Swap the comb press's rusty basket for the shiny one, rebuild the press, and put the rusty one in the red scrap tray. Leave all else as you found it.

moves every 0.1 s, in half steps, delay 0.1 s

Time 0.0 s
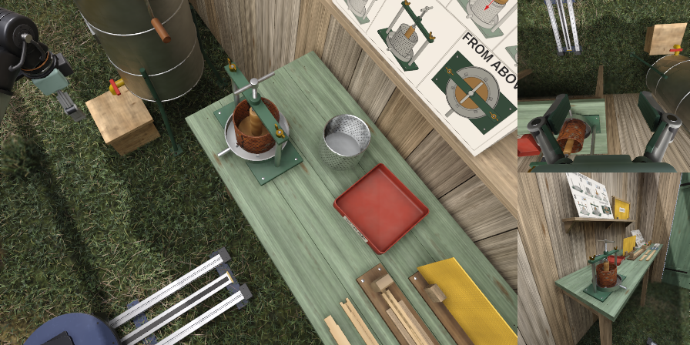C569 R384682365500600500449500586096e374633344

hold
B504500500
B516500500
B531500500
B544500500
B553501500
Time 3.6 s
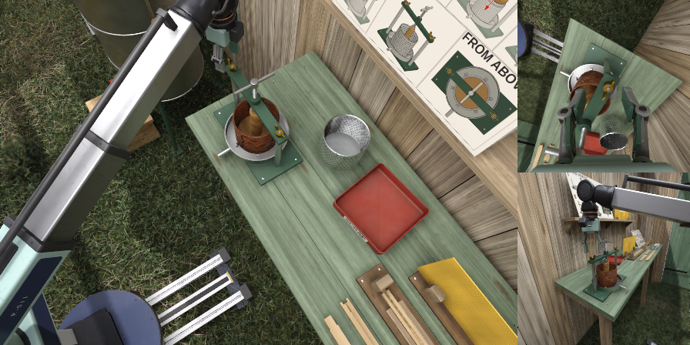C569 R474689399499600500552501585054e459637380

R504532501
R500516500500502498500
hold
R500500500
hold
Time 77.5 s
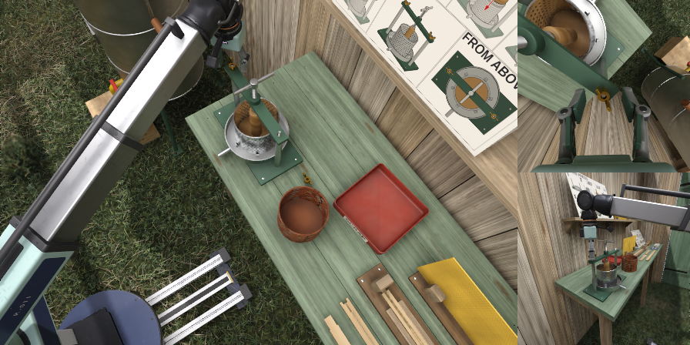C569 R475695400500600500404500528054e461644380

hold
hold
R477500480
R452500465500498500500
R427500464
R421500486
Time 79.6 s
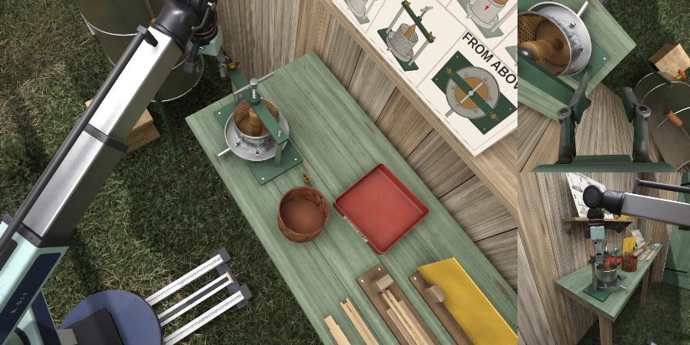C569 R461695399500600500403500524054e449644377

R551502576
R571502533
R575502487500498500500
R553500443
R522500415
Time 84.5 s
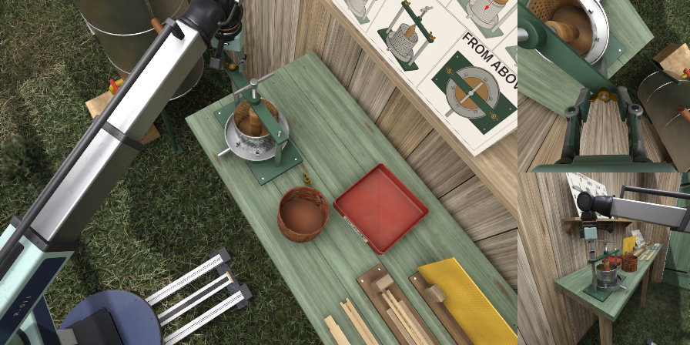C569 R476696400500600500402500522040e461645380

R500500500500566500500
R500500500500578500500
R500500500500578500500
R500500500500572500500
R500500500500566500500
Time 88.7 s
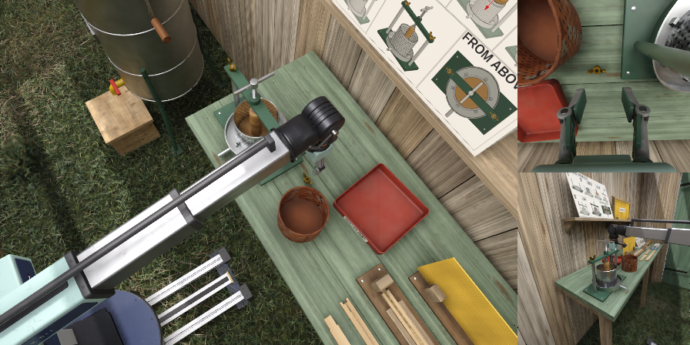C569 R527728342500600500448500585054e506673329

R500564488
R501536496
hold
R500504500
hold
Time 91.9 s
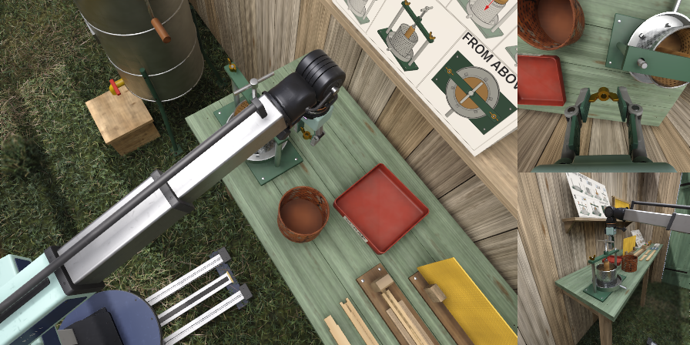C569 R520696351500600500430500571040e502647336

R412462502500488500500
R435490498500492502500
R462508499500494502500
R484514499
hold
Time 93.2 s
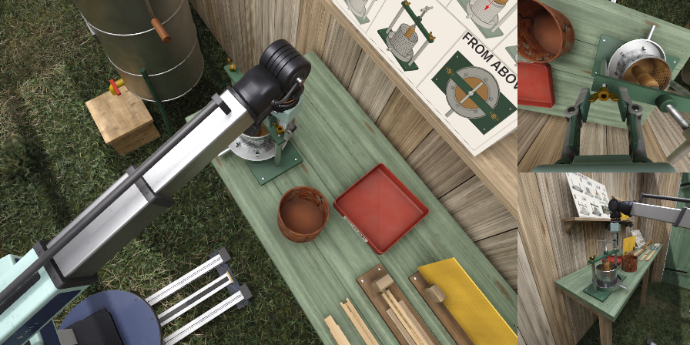C569 R505692351500600500424500566040e487642336

R500514500
R500514500
hold
hold
hold
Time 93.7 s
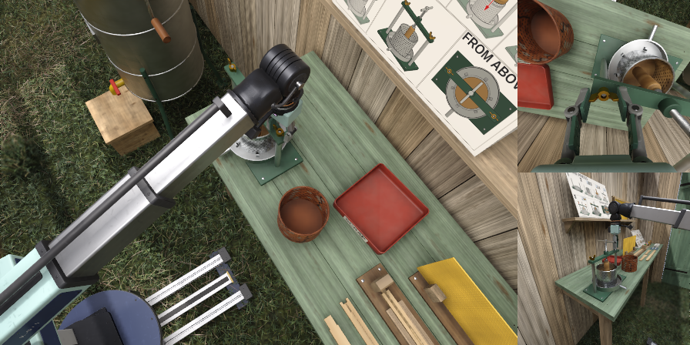C569 R505695351500600500424500566040e487644336

R500500500500546500500
R500500500500590500500
R500500500500624500500
R500500500500628500514
R500500500500592500500
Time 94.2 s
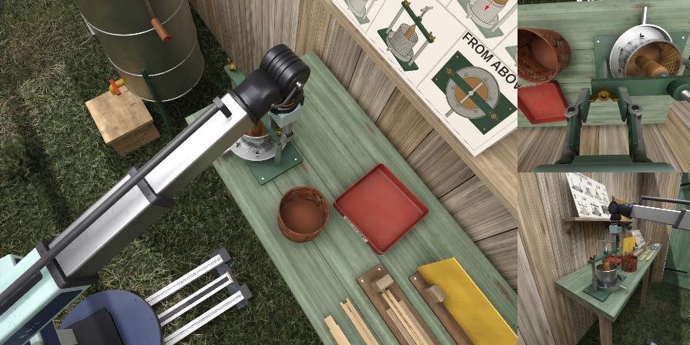C569 R505695351500600500457500590040e487644336

R500500500500550500500
hold
R500500500500496500500
R500500500500454500500
R500500500500410500500
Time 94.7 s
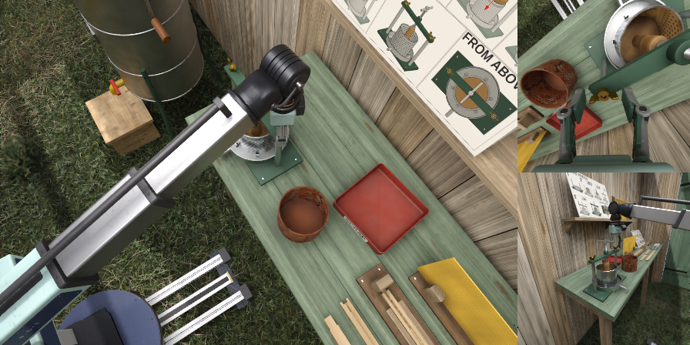C569 R505695351500600500496500600054e487644336

R500500500500378500500
R500500500500364500500
R500500500500360500500
R500500500500366500500
R500500500500406500500
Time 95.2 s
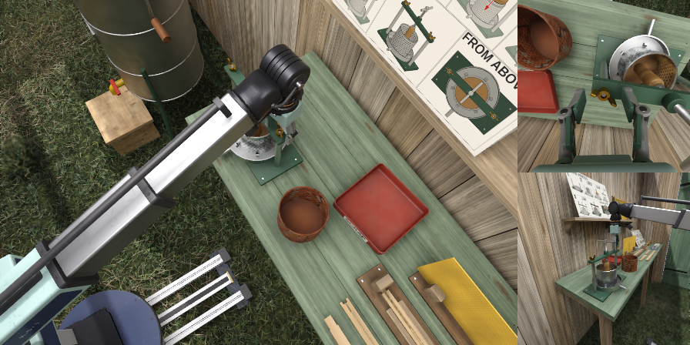C569 R505695351500600500424500565054e487644336

R500500500500450500500
hold
hold
hold
hold
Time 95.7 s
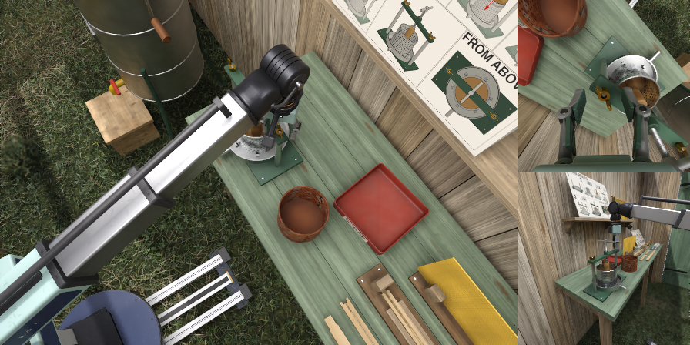C569 R505695351500600500404500528054e487644336

R523500518500500500500
R548500535
R573500534500498500500
R579500512
R565500469
R540500434
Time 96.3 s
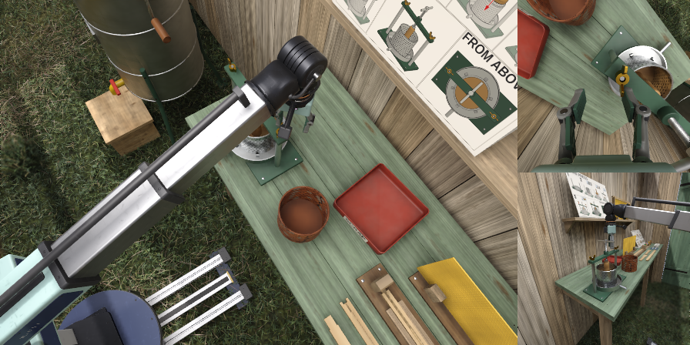C569 R515695356500600500404500527055e496644341

R497500414500498500500
R460498416
R432500451
R422500494500498500500
R437502543
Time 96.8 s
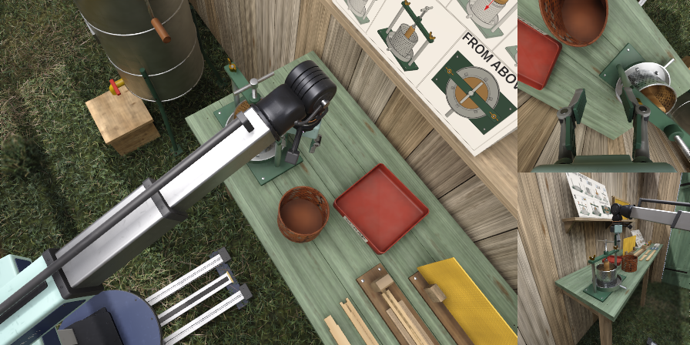C569 R515695341500600500404500527054e495644328

R466502577500498500500
R510502591
R546502582500498500500
R569500543
R578500498
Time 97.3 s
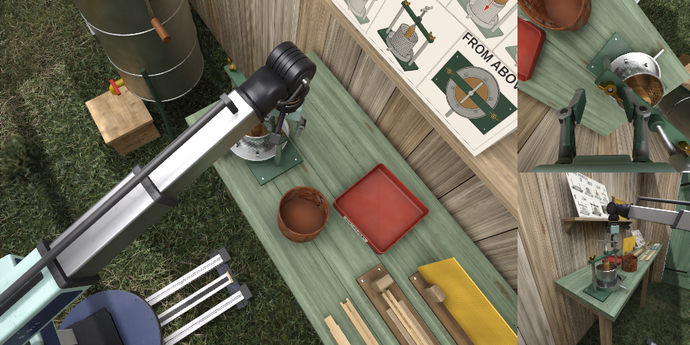C569 R510695355500600500403500525054e491644339

R558500450
R527500420500498500500
R484500412
R449500424
R429500467500498500500
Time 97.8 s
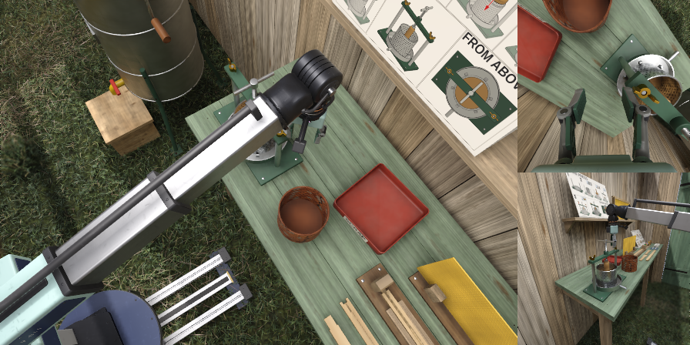C569 R519695346500600500403500525054e499644332

R425500513
R449500558500498500500
R480502586500498500500
R524502590500498500500
R556502571
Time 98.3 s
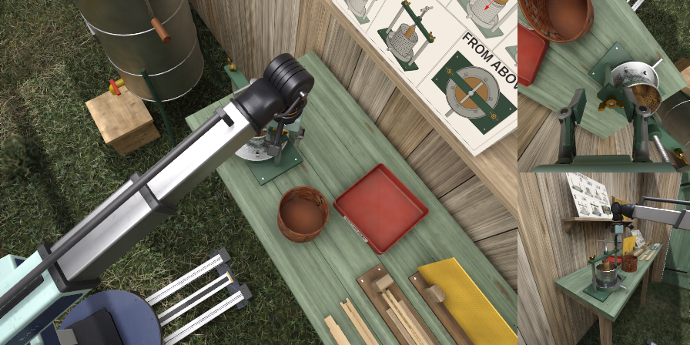C569 R507695348500600500403500524054e488645334

R573500525500498500500
R573500479
R548500436
R512500411500498500500
R469500413
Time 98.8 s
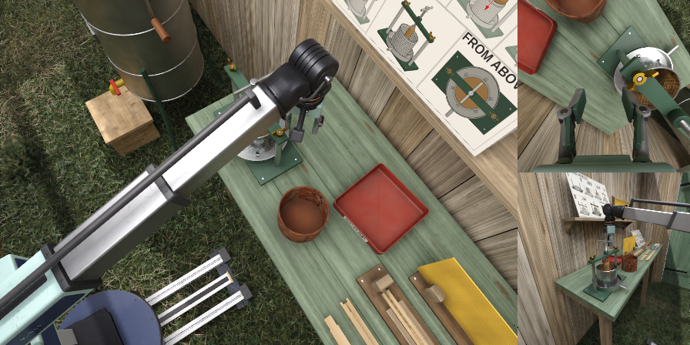C569 R520696353500600500403500522054e500644338

R438500436
R426500484500498500500
R430500530
R459500570
R495502593500498500500
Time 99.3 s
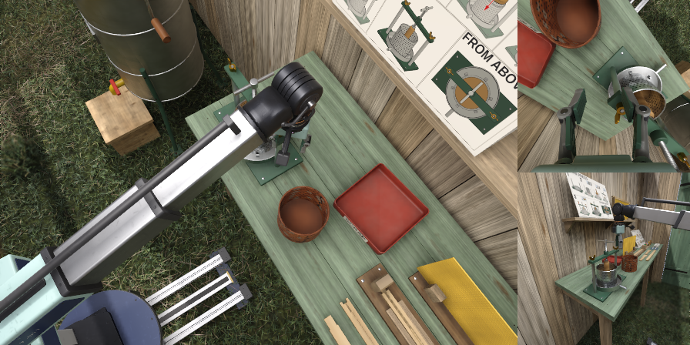C569 R509696343500600500402500521054e490645329

R538502584
R565502559500498500500
R574500507
R568500462
R536500425
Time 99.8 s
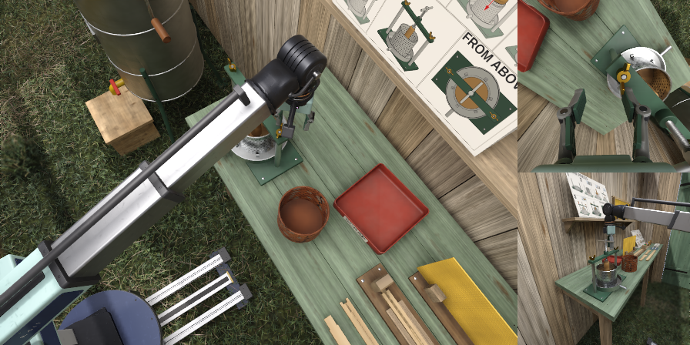C569 R515696357500600500402500520054e496645342

R498500408500498500500
R457500421
R432500451
R429500501
R440500538
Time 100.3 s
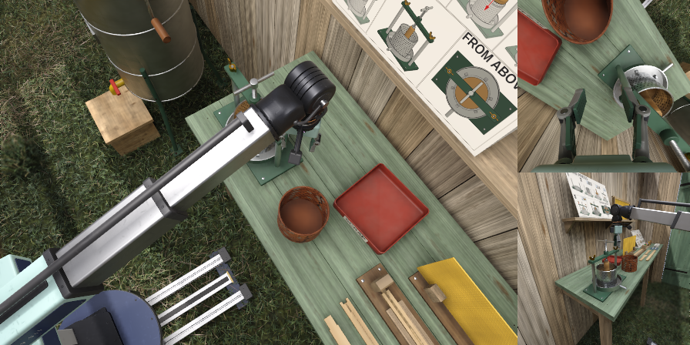C569 R515696342500600500402500519054e495645328

R458500543
R472502531
hold
R493500503
hold
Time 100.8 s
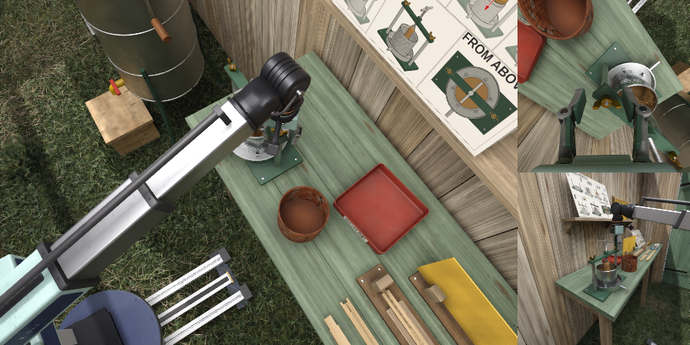C569 R505696348500600500402500519054e486645333

hold
R500500510
R500500520
R502500523
R501500514
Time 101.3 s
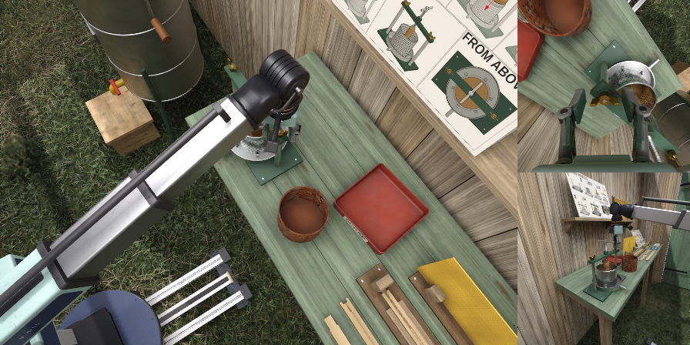C569 R505696350500600500402500519054e486645334

hold
hold
R500500500500502500477
hold
hold
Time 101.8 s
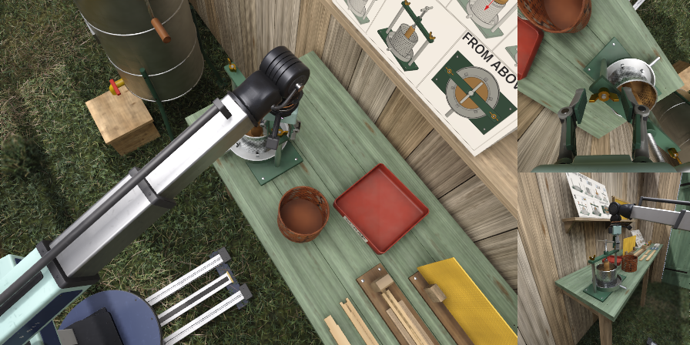C569 R505696351500600500402500520045e487645336

hold
R500500500500514500500
R500500500500542500500
R500500500500568500500
R500500500500582500500
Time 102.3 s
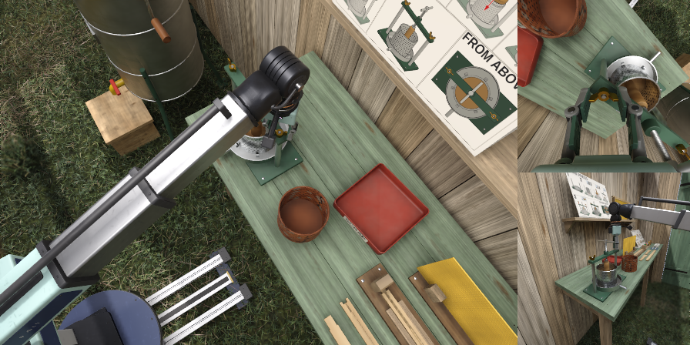C569 R505696351500600500406500533040e487645336

R500500500500582500500
R502500500500576500500
R502500500500566498500
R502500500500560498500
R502500500500546500500
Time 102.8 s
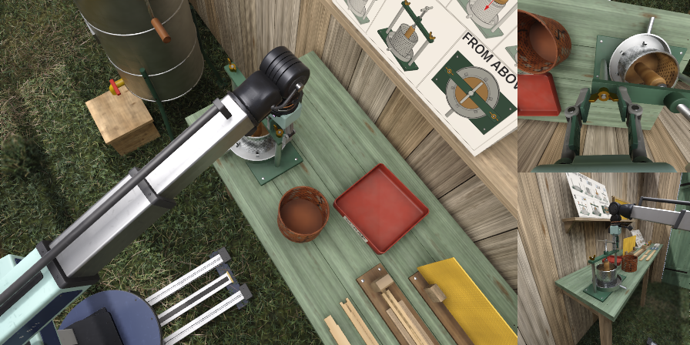C569 R505696351500600500437500578040e487645336

R502500500500528500500
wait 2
R500500500
hold
R500500500500502500514
hold
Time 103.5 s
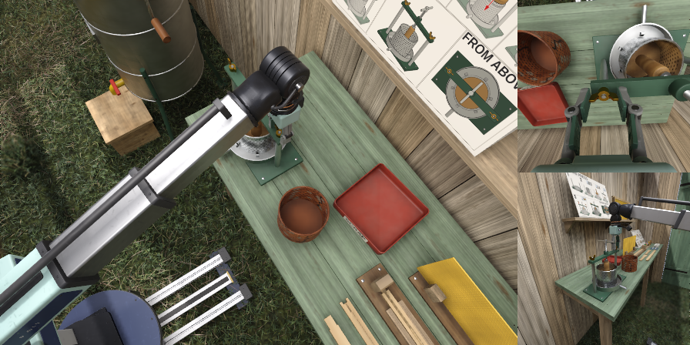C569 R505696351500600500450500587040e487645336

hold
hold
hold
hold
R500480500
R500462498500498500478
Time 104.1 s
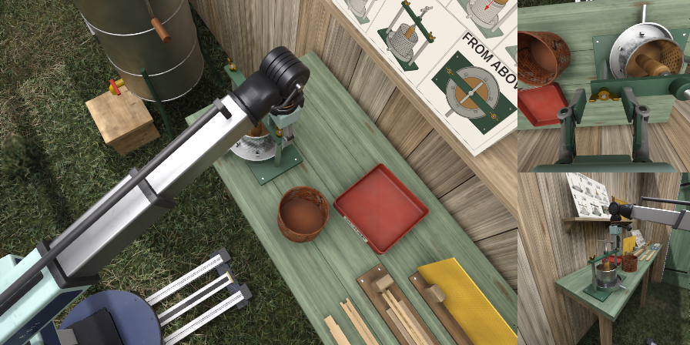C569 R505696351500600500451500587054e487645336

R497454485500492500500
R494464468500486500500
R486492441500476500500
R483520418500468500500
R485552404500462500500
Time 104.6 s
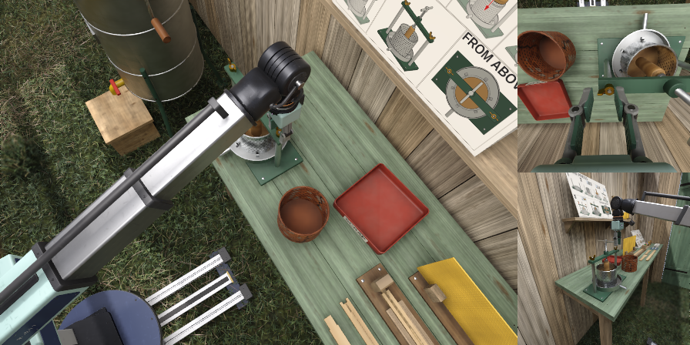C569 R505689346500600500445500583032e486639332

R494572401500460500500
R507586408500458500500
R515592415500458500500
R520592426500460500500
R519586438498464500500
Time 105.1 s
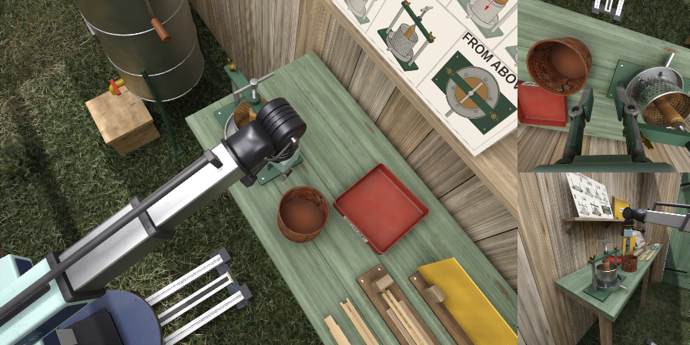C569 R504704326500600500423499564032e484653313

R514570458498474500500
R509552473498484500500
R504528489500492500500
R501514496
hold
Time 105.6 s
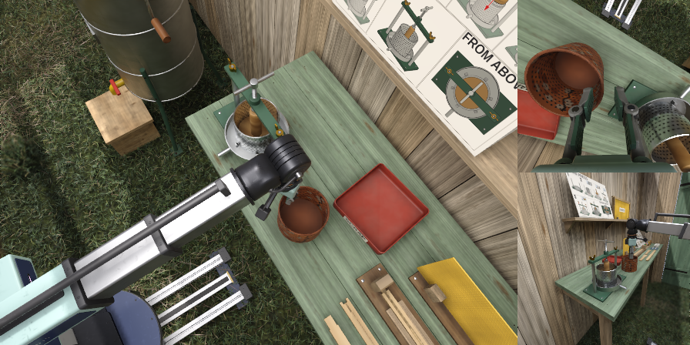C569 R507718317500600500413500548032e486665305

hold
hold
R500514498
R500532498
R500552498
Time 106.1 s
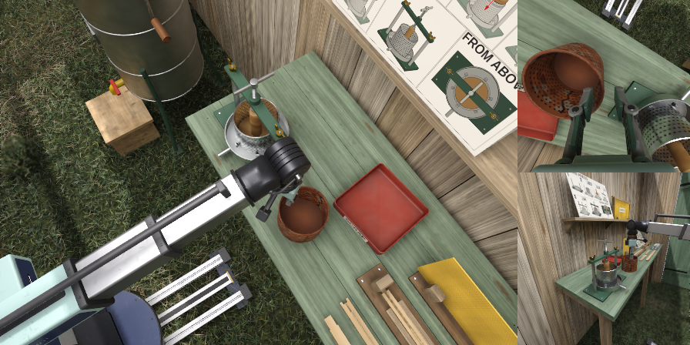C569 R507720317500600500412500548032e486666305

R500560500
R500554500
R500540500
R500522500
hold
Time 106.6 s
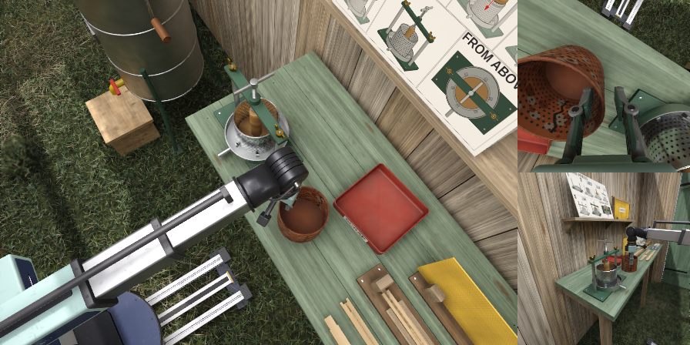C569 R507730317499600500412500548032e485675305

hold
R500500500500500500468
hold
hold
hold
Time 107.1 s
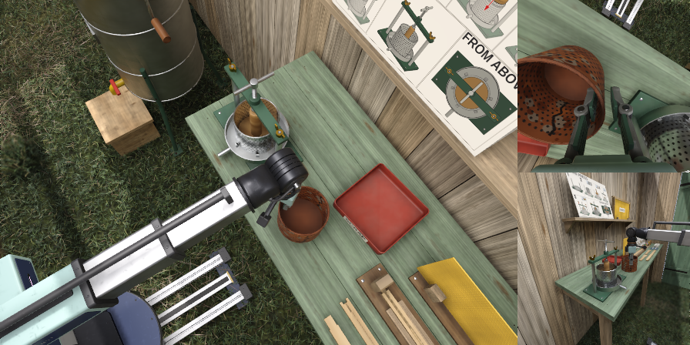C569 R507731317500600500412500548009e485676305

hold
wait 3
R502476500500492500500
R510450500500484500500
R533422498500472498500
R562414495500462498500
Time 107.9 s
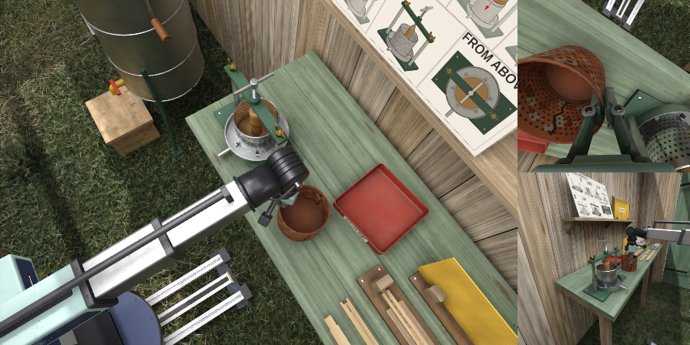C569 R507728317499600500411499545004e486674305

R595426493500456498500
R619452491498454500500
R634474492498454498500
R638488489498452498500
R639494487500452498500
